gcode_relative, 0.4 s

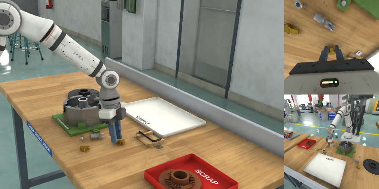R 571 -141 21, 9 -14 -99, 83 56 0, 24. Camera 98 -1075 580, 49 80 -35, 86 -51 4

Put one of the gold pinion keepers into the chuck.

G91 G1 X0.3 Y-0.4 Z-3.9 A0.0 B0.0 C0.0 S0.0
